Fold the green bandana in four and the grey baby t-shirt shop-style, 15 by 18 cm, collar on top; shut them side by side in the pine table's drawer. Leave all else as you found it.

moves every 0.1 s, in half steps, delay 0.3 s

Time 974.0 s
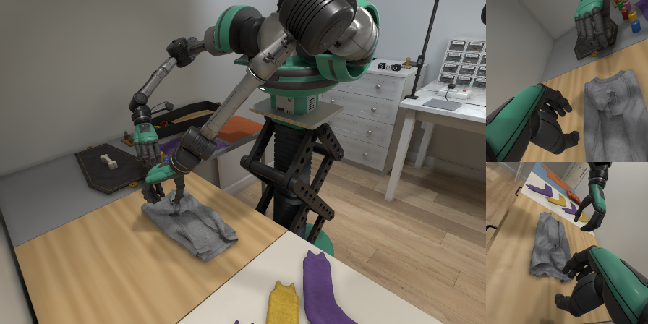C530 R421618454507598482539481410036t515521624i521572626m504572626r487573622l473575609e432546556 L442614399491600503593510463035t515478624i521428625m504428625r487428622l473426609e527509382

R521514490504482501500 L450522552496510493500e450534549
R522516488504482501500 L453522549497512494500e455540546
R522514488503482503500 L454520545497512494500e462542544
R521518490504482501500t500499500i500501500m500501500r500501500l500501500 L458526540497512494500e467550543
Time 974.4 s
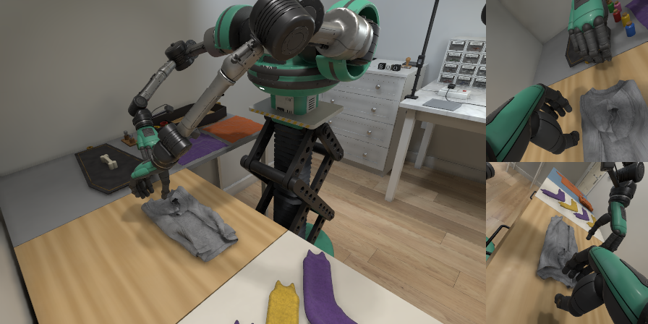C530 R425622452508599486552484416036t515521624i521572626m504572626r487573622l473575609e430550551 L430619411497600501589503455035t515478624i521428625m504428625r487428622l473426609e512516394

R518518490504482501500 L464524534497510494500e472552537
R518518490503484503500 L468524527497510494500e478552537
R518520487501490501500 L469524523497508497500e484552534
R518522484501494501500 L473528522497506497500e486560534
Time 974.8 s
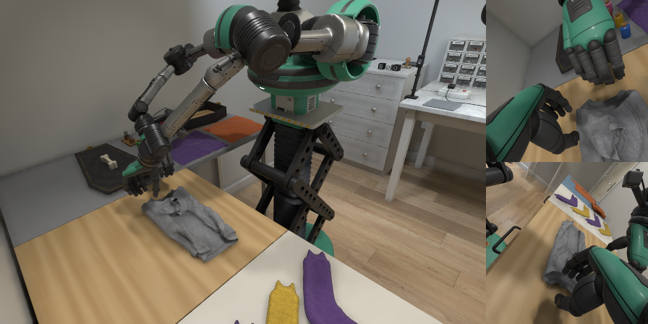C530 R429625450508599489561487422037t515521624i521573626m504572626r487573622l473575609e430552548 L422623419501600499585499448035t515478624i521428625m504428625r487428622l473426609e507522401

R515524484501496501500 L478530517497504497500e491562533
R513524487501496501500 L482530513497504497500e495560534
R508524491 L489528509e496552527
R504522496 L496524504e500538517
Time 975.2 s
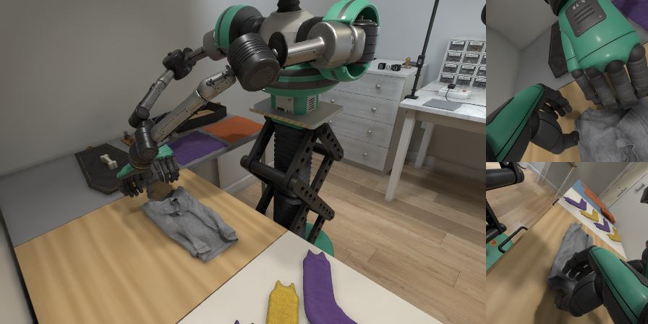C530 R433629448508599492568488427038t514520624i521573626m504573626r487574622l473576609e429556543 L416628424504600497582495443035t515478624i521428625m504428625r487428622l473426609e503534409

R500518500 L500518500e500526511
R501516501 L500516500500500500500e502524510
R500510500 L500512500e503520508
R500508500 L500508500e503516506
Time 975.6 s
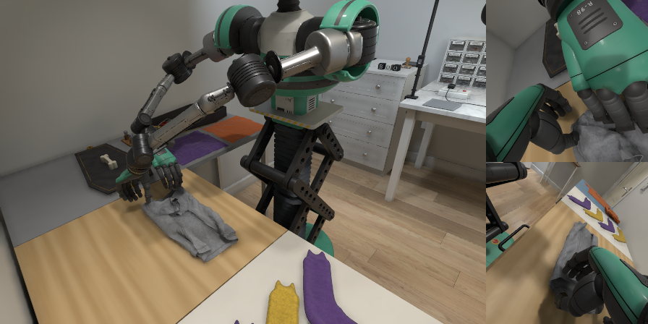C530 R434634446508599492569489428038t514520624i521573626m504573626r487574622l473576609e429558540 L414634426506600496581493442035t515478624i521428625m504428625r487428622l473426609e502544414

Le501506501
hold
hold
hold
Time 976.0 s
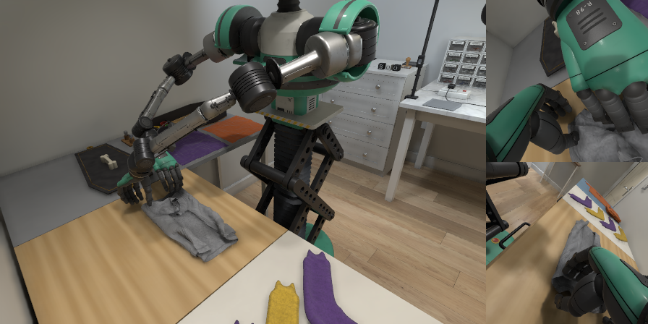C530 R434636446508599492569489428038t514520624i521573626m504573626r487574622l473576609e430559540 L413636426506600496581493442035t515478624i521428625m504428625r487428622l473426609e503548416

L500500500
R500500500t501499500i500501500m500501500r500501500l500501500 Lt500501500
R501502499 L501502499
R504504499t500499500 L501504499
R506506497 L503508497
R508508497m500500499 L503508497
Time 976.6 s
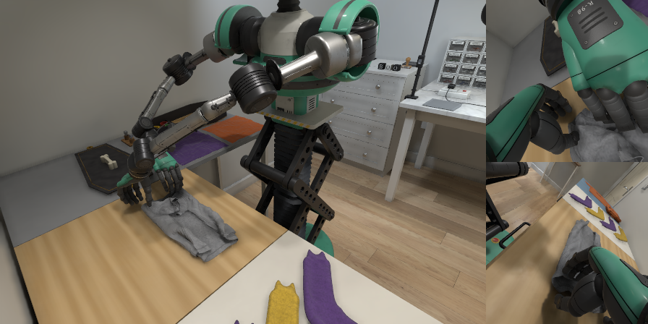C530 R434636446508599492569489428039t515520624i521574626m504574626r487574622l473576609e430560540 L413636426506600496581493442035t515478624i521428625m504428625r487428622l473426609e503549416

R506510497 L504510496
R504510499 L504510499
R501508499 L503510500e504518504
R503508500 L500508500e504520507
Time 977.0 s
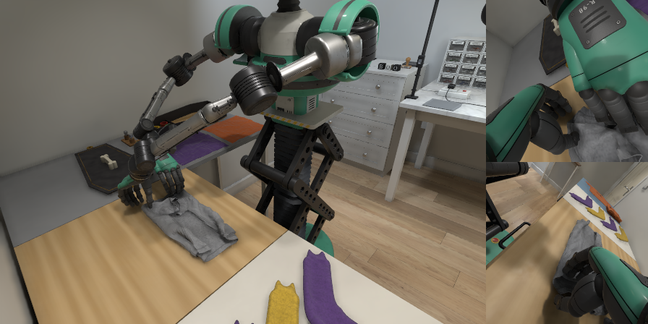C530 R435638445508599492569489428040t515519624i521574626m504574625r487575622l473576609e430560539 L414638425505600496581493442036t515479624i521428625m504428625r487428622l473426609e503550416

R500508500 L501508499
R500506500 L500506500
R500504500 L500506500
R500506500i500500499 L500506500
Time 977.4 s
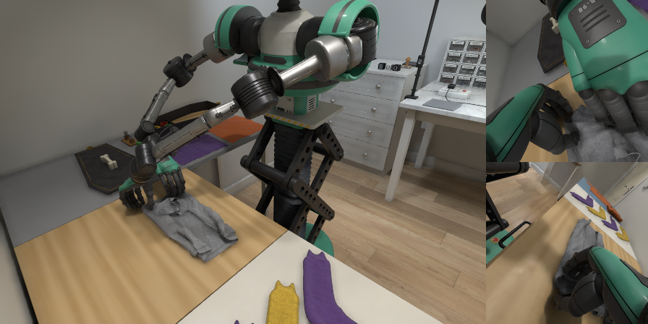C530 R436640445508599492569489428040t515519624i521574626m504574625r487575622l473576609e430561538 L414640425506600496581493442036t515479624i521428625m504428625r487428622l473426609e504553417

Li500499500
Rm500501501 L500504500
hold
hold
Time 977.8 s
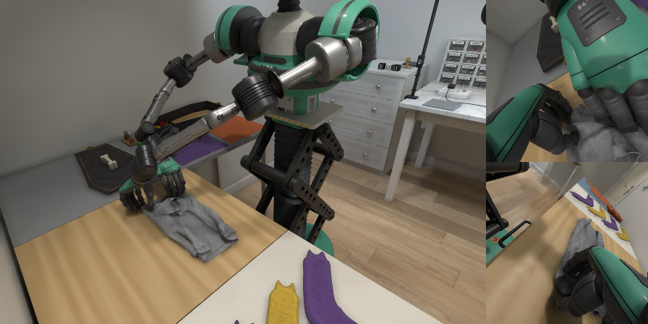C530 R436640445507599492569489428040t515519624i521574625m504574625r487575622l473576609e430562538 L414641425505600496581494442035t515479624i521428625m504428625r487428622l473426609e504555419

R500506503
R500506503500498500500t499502500m500497500r500498500l500498500 Lt500498500i500501500m500502500r500502500l500502500
R501508499t500502500m500498500r500495500l500495500 L501504499t500496500m500501500r500506500l500506500
R503508497t501508499i500497500m500497499r500495500 L503504497t500490498i500504499m500503499
R504508496t501514498i500494500m500496499 L506504497t501485497i500508499m500504499r500504500l500504500
R507508496t501516497i500493499m500496499 L506504497t501485497i499509499m500504499r500502500l500502500e507498479
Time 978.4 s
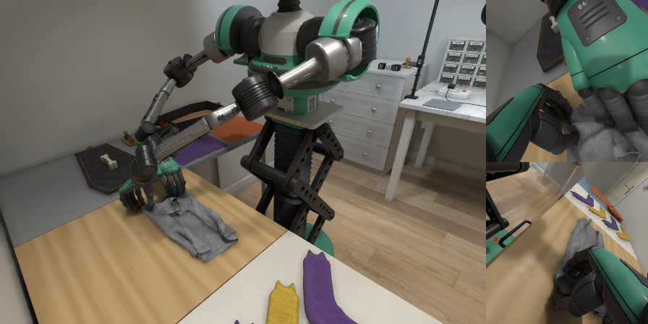C530 R436640445507599492569490428040t515520624i521574625m504575626r487574622l473576609e430562538 L414641425505600496581494442035t515479624i521429625m504428625r487428622l473426609e504555420

R506506494t501515497i500492499m500495499r500498500l500497500 L504502496t501486496i499508498m500505499r500502500l500502500e507502482
R503504497t501513496i500492498m500494499r500496500l500496500 L504502496t501489497i500507498m500505499r500504500l500504500e505502486
R503504497i500492499m500495499r500496500l500496500 L506502497i500506499m500505500r500504500l500504500e504498487
Rt500506498i500493499m500496500r500496500l500496500 L504500499t500494499m500504500e504498487
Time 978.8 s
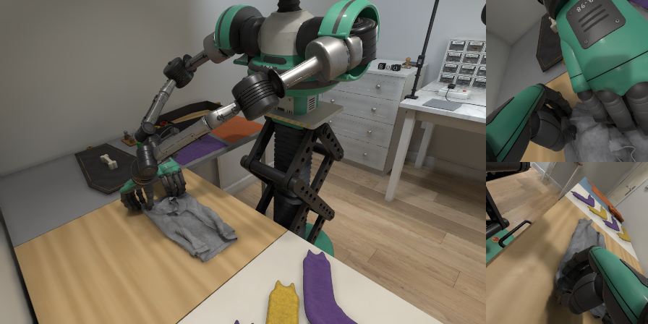C530 R436641444507599492569490429024t516531623i521569625m504570625r487569622l473572609e430562537 L415641424505600496581493442017t516466622i521435624m504433624r487434622l473432609e504554417

R503504500t500504500m500497500r500497500l500496500 L503500497t500494498i500505499m500504499r500503500l500503500e504500487
R504504499t500504500i500495499m500497500r500497500 L503500497t500493498i500506499m500504499r500504500l500503500e503502489
Rt500504499i500495499m500496500r500497500l500497500 L504500496t501493497i500507498l500503500
R503504497t500505498i500495499m500496500r500496500l500497500 Ll500503500
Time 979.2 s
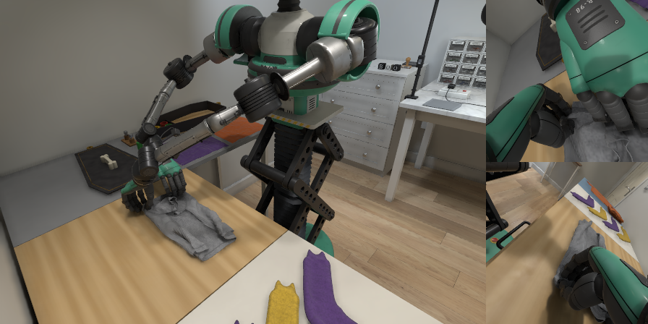C530 R437641443508599492569489429005t517543619i521562624m504564624r487565622l473567609e430562537 L416641424505600496581493442004t516458621i521440624m504438624r488438622l472436609e505554414

Rt501506498i499495499l500497500 Lt501492497m500503499r500502500
Ri499495499m500497499r500498500 L501500499t500493498
Rr500498500l500498500 Lm500503500
Rt501504499m500498500l500498500 Lt500494499i500506499r500501500l500501500
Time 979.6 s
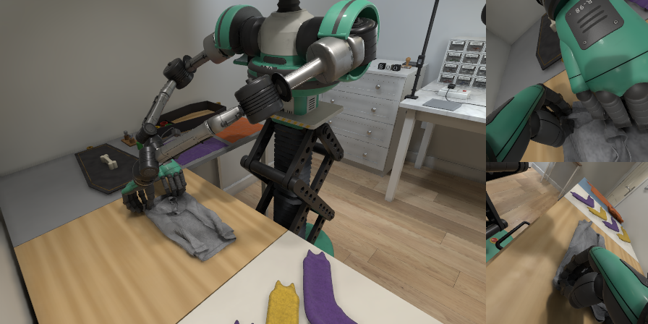C530 R438641443507599492569489429000t516544620i521559623m504560624r487560622l473562609e430563537 L416641423505600496581493442002t516458621i521441624m504440624r488442622l472440609e506554412

Rt500501500i500497500r500498500 Lt500496499i500505499
R501504501t501505498i500495499m500498500 Lt500492497i499508498m500504499r500501500l500502500
R503504500t501508497i500494498m500497499l500499500 L501502499t500490496i499510497m501505498r500502500
R501504499t501509497i500494498r500499500
R501504499l500499500 Lt501489496l500501500
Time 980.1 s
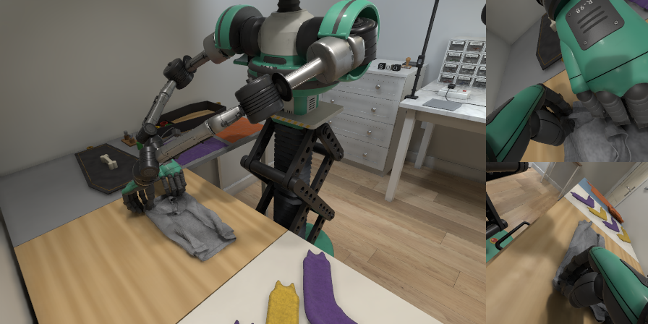C530 R438640443507599492569489429000t516543621i520558624m504558624r487557622l473559609e430563537 L417641423505600496581493442002t517458622i521441625m504441625r488444622l472442609e506554412

Ri500493498r500499500l500499500 L501502499
Rt501509497m500497500r500499500l500499500
Li500510497r500501500
Rt501510496i500492498r500499500l500499500 Ll500501500
Rm501496499r500499500l500498500 Lt501488495m500505498
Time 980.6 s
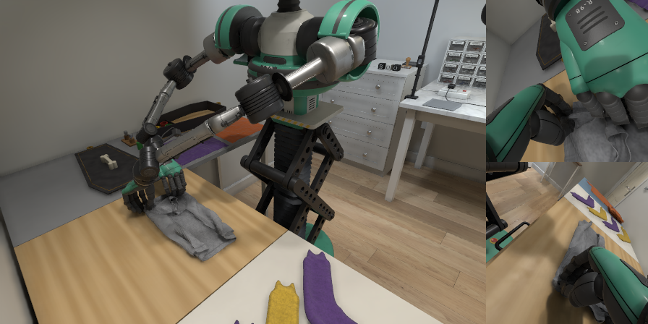C530 R438640443507599492569489429000t516544621i521558624m504557624r487556622l473558609e430563536 L417641423505600496581493442002t516458622i521441625m505442625r488446622l472443609e506554411

Rr500499500
Rt501511496i499492497r500499500 Li499510496
Rr500499500
R501504501i499491497m500496498r500499500l500499500 L501500499e503506497
R501502501t501512495r500499500 L501498499e506506494
R501498501 L501494499e505502489
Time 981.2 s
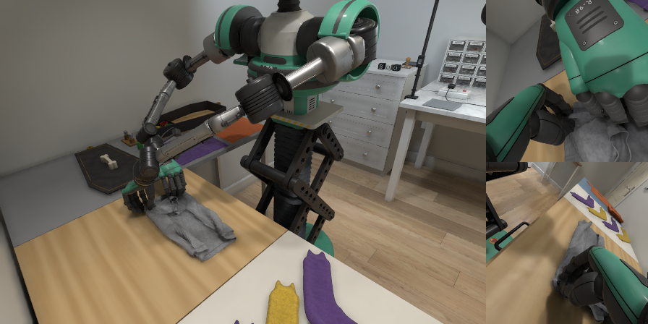C530 R438640442507599492569489429000t516544622i521557625m505556625r487554622l473556609e430563536 L417641423505600496581494442001t517458622i521441625m504442625r488446622l472445609e506554411

R503494500 L501490499
R501490499 L501486499
R501484499 L501482499
R503480497 L503478497e507490479
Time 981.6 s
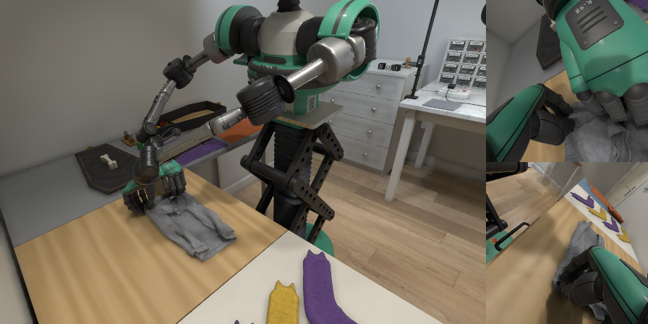C530 R438640443507599492569489429000t516544622i521557625m504556624r487553622l473555609e430562537 L417640423505600496581493441001t517458622i521441625m504442625r488446622l472445609e507554410

R504476496501502501500 L503476497e512490476
R506472494503500503500m500496499 L504472496501500501500e514490469
R507470493503500503500 L507470493503500503500e518490464
R510468490503500503500r500499500 L510468490504500504500e523492461
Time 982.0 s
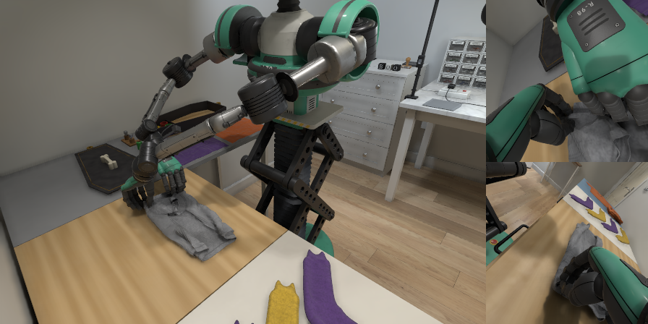C530 R439637442507599493569490429000t515544622i521557625m504556624r487553622l473555609e430561537 L417637422505600496581493442001t517458622i521441625m504442625r488446622l472445609e508552406

R510466487503500503500m500496498l500499500 L513468490504500504500e525494463
R513466487504500504500i499490497 L513468490504500504500e524490464
R513468487504500504500 L511468489504500504500e522488466
R513472487504500504500t502512495 L511470489504500504500
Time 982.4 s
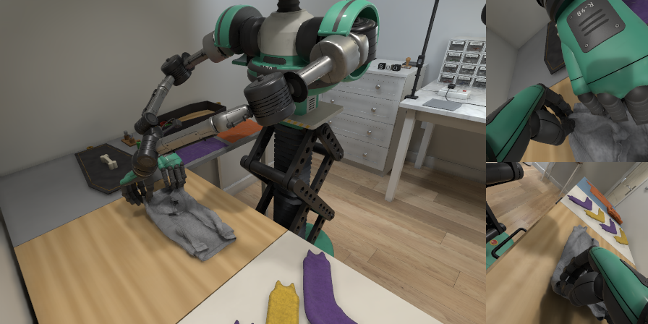C530 R440631441505600495569493428000t515544622i521557625m504555625r487552622l473555609e429559537 L419631421503600498581496441001t517458622i521441625m504442625r488446622l472445609e512550399

R511474489503500503500i500490496 L513474487503500503500
R510480490503500503500t502513495 L511480491503500503500
R507486493 L507486493
R506492497 L504492496
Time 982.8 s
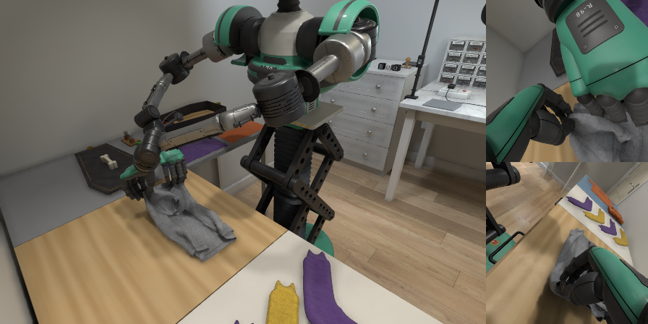C530 R442625438502600497570497428000t515544622i520557625m504555624r487552622l473554609e427557536 L421625419500600500581500441001t517458622i521441625m504442625r488446622l472445609e516548392

Rm500495498r500499500 L501496499
R500500500
hold
Rl500499500
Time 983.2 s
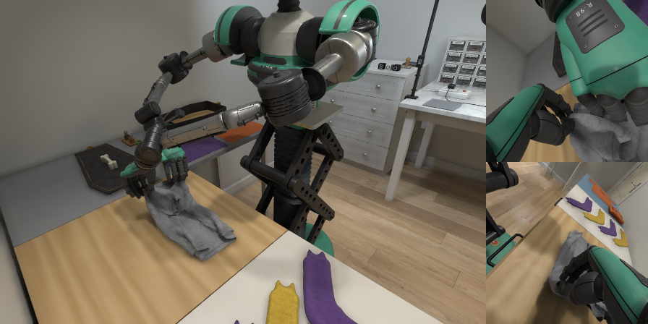C530 R444622437501600498570498428000t515545622i521557625m504555625r487552622l473554609e427557535 L422622417499600501581502441001t517458622i521441625m504442625r488446622l472445609e519546389

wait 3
R503494497501500501500 L504496499500500503500
R506490494 L507490496
R511484489503500503500 L511484489501500504500
R514480486504500504500 L514480486504500504500
R518476481506500506500 L517476480506500506500
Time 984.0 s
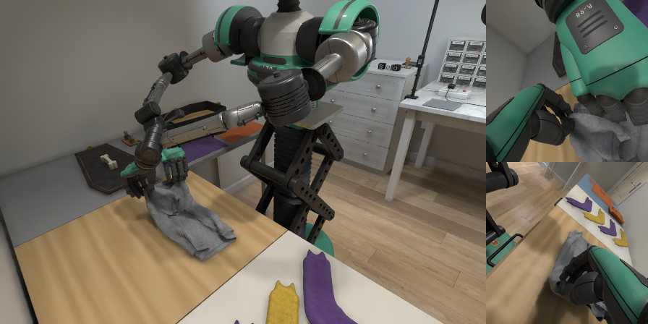C530 R443622437501600499570498428000t515545622i521557625m503554624r487551622l473553609e427557534 L422622417499600501581502441001t517458622i521441625m504442625r488446622l472445609e519546388

R522474477506500506500 L521474478506500506500
R525474477506500506500 L524474476504500507500
R525474474506500506500 L527476476504500507500
R526474473506500506500 L526476473504500507500
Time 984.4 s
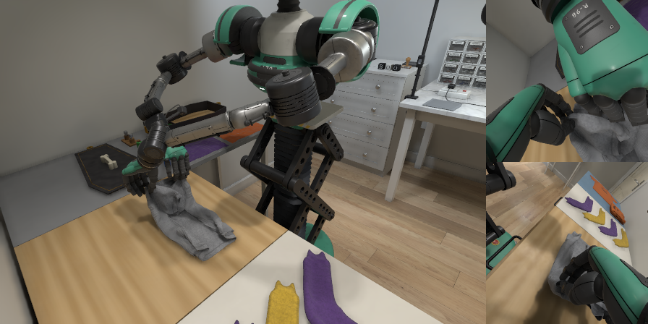C530 R446618434498600501570502428000t515545622i521557625m503554624r487551622l473553609e426556531 L425618415495600503581506442001t517458622i521441625m504442625r488446622l472445609e523545384

R529474470506500506500 L528476471506500506500
R529476470507500507500 L529476470507500507500
R531480468507500507500e496492452 L531480471507500507500
R531484468507500507500 L531484468506500508500
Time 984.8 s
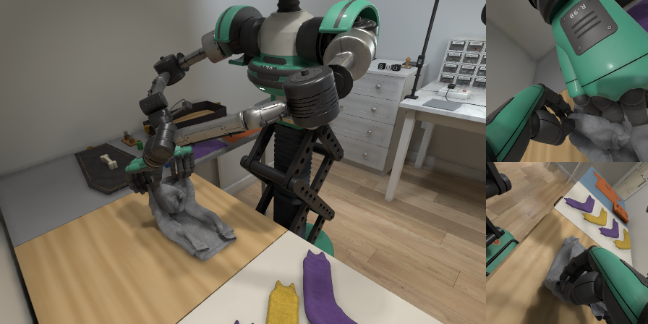C530 R451613430494600506570508429000t515545622i521557625m503554624r487551622l473553609e425556525 L429613410490599506581512442001t517458622i521441625m504442625r488446622l472445609e531543378

R531486468506500506500 L531488468504500507500
R532494470507500507500 L531494468506500508500
R531496468507502507500 L532500470507500507500
R531502468507500507500 L532502470507500507500
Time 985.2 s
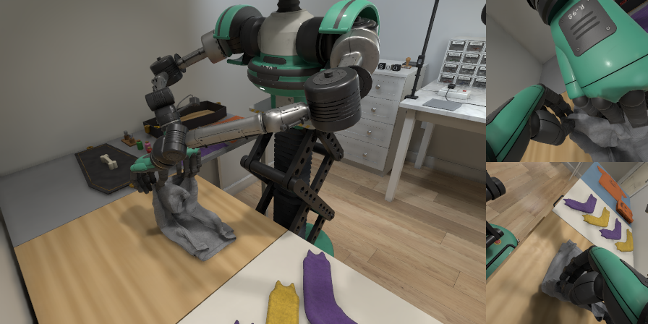C530 R456609423490599510569515429000t515545622i521557625m503554624r487551622l473553609e424555515 L435609404485598511580518443001t517458622i521441625m504442625r488446622l472445609e540544373

R532502467506500506500 L531504468506500508500
R532504467506500506500 L532504467506500508500
R532506467507500507500 L533506468504500507500
R528508471507500507500 L531508471506502506500
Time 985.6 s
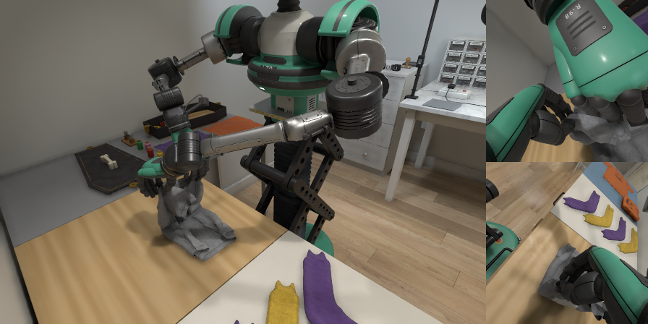C530 R463609417484597516568522430000t515545622i521557625m503554624r487551622l473553609e427556502 L442608397479597515579526444001t517458622i521441625m504442625r488446622l472445609e551548370

R525508474504500507500 L525510474506502506500
R518508481 L518510479504500504500
R515506487503500503500 L513508487
R508504494 L507504496501500501500
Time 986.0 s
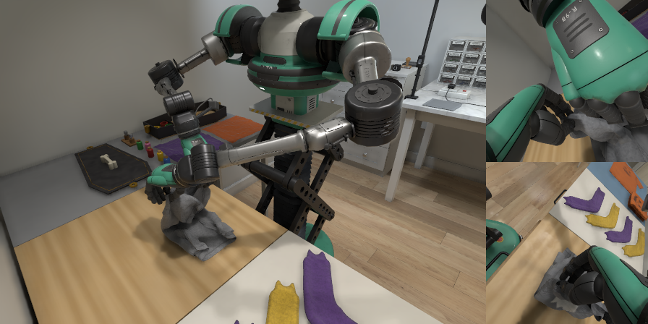C530 R469610411481596520567528431000t515545622i521557625m503554624r487551622l473553609e429557494 L447610392475595518577531444001t517457622i521441625m504442625r488446622l472445609e557550370

hold
R500500500
L500500500
hold
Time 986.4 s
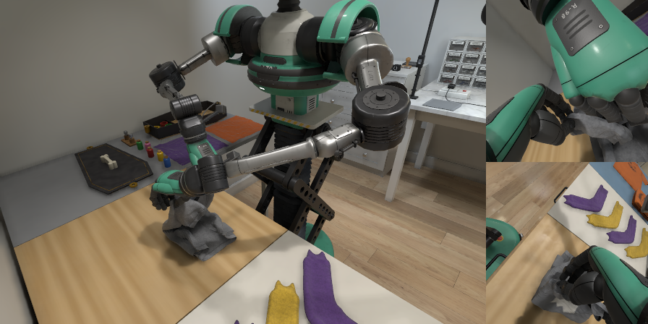C530 R471611408478595523566531432000t515545622i521557625m503554624r487551622l473553609e431557489 L450611389473594520576534445001t517457622i521441625m504442625r488446622l472445609e560552370

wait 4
R504502496 L504502496
R508508491501500501500 L508506491500500503500
R515514487504500504500 L515514484501500504500
R518518481506500506500 L521518481504500507500
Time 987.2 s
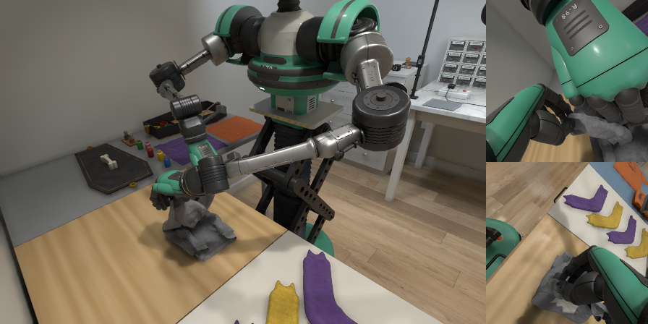C530 R471611408478595522566531432000t515545622i521557625m503554624r487551622l473553609e431557489 L450611389472594520576534445001t517457622i521441625m504442625r488446622l472445609e560553370

R524520476506500506500 L525522477506500506500
R525524474506500506500 L527524476506500506500
R525524477506500506500 L524524476506500508500
R524524478507500507500 L522526477506500508500
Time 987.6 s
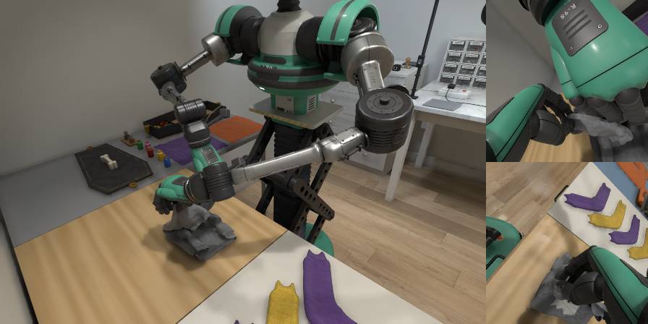C530 R474614406476594525565534432000t515545622i521557625m503554624r487551622l473553609e434558485 L452613386470593521575537445001t517457622i521441625m504442625r488446622l472445609e563555371

R521524478506500508500 L521526478506500508500
R521522478504500507500 L521524481504500507500
R518524481506500506500e526498470 L518522481504500507500
R517524486504500504500 L515522484504500504500
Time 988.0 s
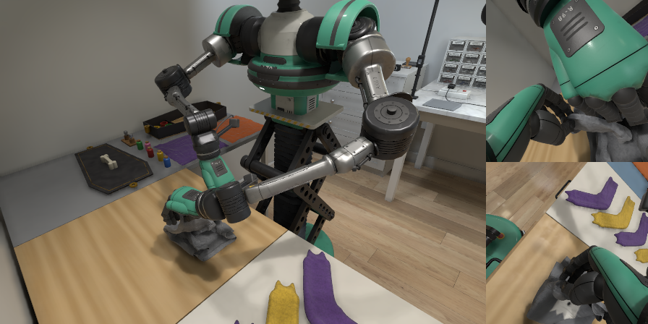C530 R478619401473592529564540434000t515545622i521557625m503554624r487551622l473553609e440559477 L457618381465590525573543447001t517457622i521441625m504442625r488446622l472445609e567559372

R514522486504500504500 L514524486504500504500
R514522486504500504500 L515524487504500504500
R514520486504500504500 L515522487503500506500
R515520487503500506500 L513520487503500506500
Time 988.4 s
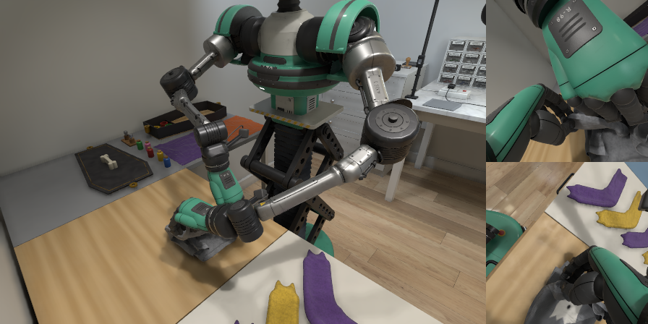C530 R482623397469589533562545436000t515545622i521557625m503554624r487551622l473553609e445559471 L461623377461588528571548448001t517457622i521441625m504442625r488446622l472445609e568563374

R511522489 L513522490503500506500
R510522490503500503500 L510522490
R508518491503500503500 L510520493503500503500
R510514493504498504500 L506514491503500503500
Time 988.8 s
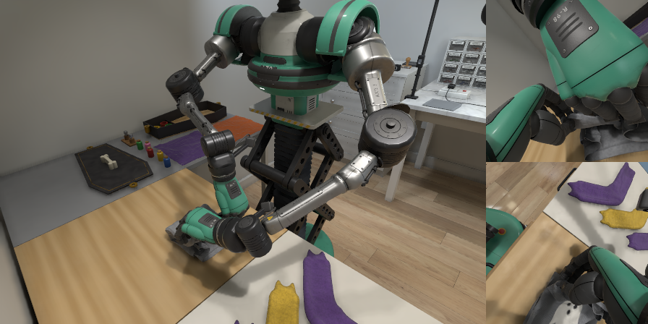C530 R485628395466587536560549437000t515545622i521557625m503554624r487551622l473553609e451560466 L464628375458585530569552450001t517457622i521441625m504442625r488446622l472445609e568566376

R506512494 L506512494503500503500
R503508497501500501500 L503508497
R500504500
hold
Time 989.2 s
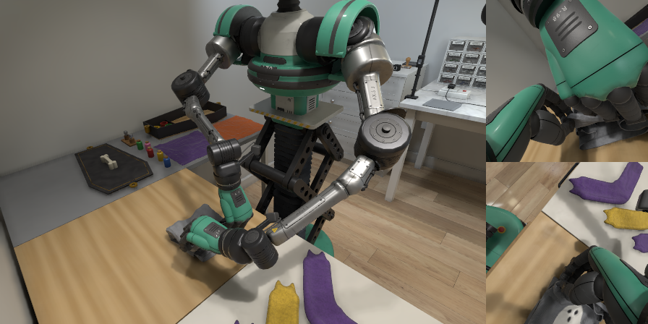C530 R487632393464585538559552439000t515545622i521557625m503554624r487551622l473553609e456561463 L465632373456584532568555451001t517457622i521441625m504442625r488446622l472445609e567569377

L500500500
R500500500
hold
hold
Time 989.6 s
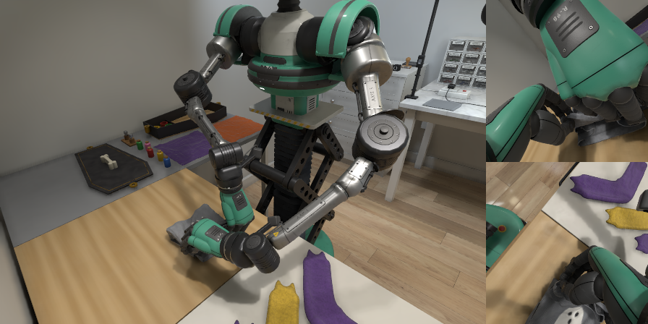C530 R487633392463585538559553439000t515545622i521557625m503554624r487551622l473553609e457561462 L466633373455583533567556451001t517457622i521441625m504442625r488446622l472445609e566569378

hold
L499498501
hold
hold
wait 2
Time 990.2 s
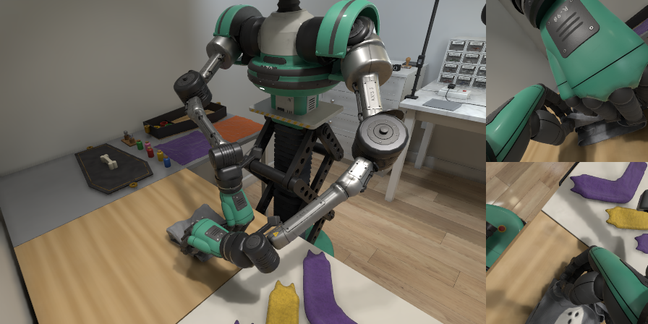C530 R487633392463585538559553439000t515545622i521557625m503554624r487551622l473553609e457561462 L465633373455583533567556451001t517457622i521441625m504442625r488446622l472445609e566569378

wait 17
R501500499 L500500500501500501500
L500502500
R504502499501500501500 L500504500
R506504497 L501504499
R507506496 L501506499500500503500
R506506494 L504506499
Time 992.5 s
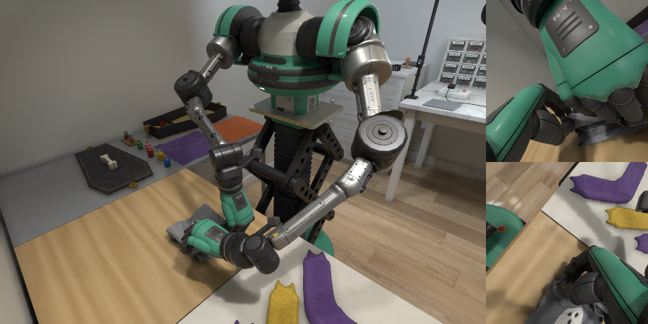C530 R487633392463585538559553439000t515545622i521557625m503554624r487551622l473553609e458561462 L465633373455583533567556452001t517457622i521441625m504442625r488446622l472445609e566570378

R506506494 L503506500503500503500
R506506494501500501500 L503506497
R506506494 L501506499501500501500
R506504494 L501506499
